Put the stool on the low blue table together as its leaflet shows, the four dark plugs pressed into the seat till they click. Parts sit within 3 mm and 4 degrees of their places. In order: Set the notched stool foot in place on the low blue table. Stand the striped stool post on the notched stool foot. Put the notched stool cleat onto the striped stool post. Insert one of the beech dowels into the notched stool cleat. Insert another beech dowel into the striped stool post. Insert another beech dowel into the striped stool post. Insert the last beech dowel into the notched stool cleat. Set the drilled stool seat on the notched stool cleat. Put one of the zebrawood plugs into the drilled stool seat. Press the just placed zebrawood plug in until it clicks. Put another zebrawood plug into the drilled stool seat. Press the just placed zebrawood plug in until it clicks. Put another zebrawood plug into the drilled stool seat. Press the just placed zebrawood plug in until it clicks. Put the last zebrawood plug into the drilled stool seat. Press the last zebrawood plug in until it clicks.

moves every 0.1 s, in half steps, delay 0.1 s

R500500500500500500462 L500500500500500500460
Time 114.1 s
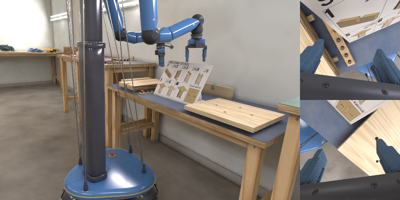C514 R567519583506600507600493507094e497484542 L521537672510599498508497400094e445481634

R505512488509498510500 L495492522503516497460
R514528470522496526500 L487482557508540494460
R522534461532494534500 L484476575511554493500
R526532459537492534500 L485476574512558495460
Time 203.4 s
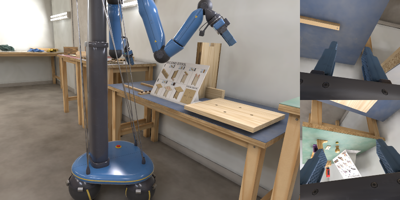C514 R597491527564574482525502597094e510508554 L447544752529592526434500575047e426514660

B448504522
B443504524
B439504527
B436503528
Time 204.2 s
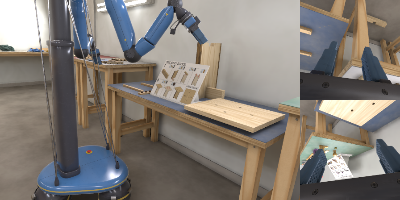C514 R559491526567574493509502600094e469508539 L374544723525592531423500563047e369514629

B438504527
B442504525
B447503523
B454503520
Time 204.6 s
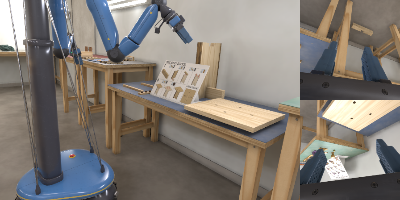C514 R541491523567574498501502600094e451508529 L341543705523592533418500557047e344514611

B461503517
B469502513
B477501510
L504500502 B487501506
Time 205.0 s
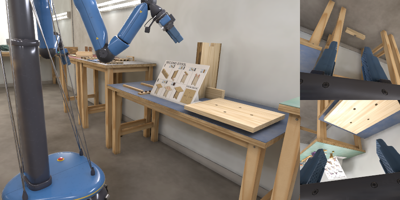C514 R532491521567574501496502600094e441508523 L324543694521592534415500553047e330514601

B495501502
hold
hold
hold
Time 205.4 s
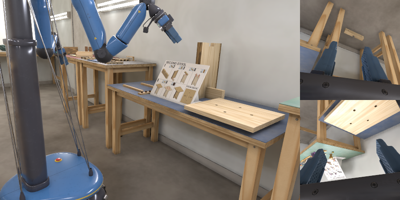C514 R531491522567574501496502600094e440508523 L323544694521592533415500553047e329514600

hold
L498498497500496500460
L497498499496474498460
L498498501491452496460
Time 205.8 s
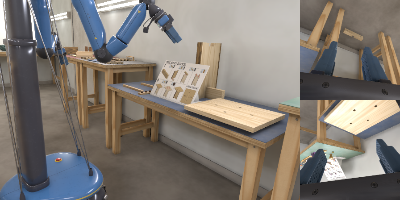C514 R531491521567574501496502600094e440508523 L322543693519592534411501546047e329514599

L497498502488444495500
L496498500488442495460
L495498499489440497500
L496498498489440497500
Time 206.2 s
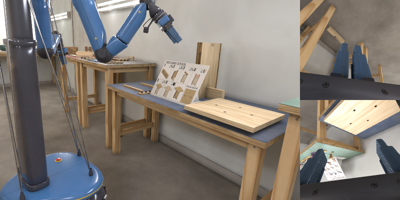C514 R531491521567574501496502600094e440508523 L322543693506595531400506502004e329514600

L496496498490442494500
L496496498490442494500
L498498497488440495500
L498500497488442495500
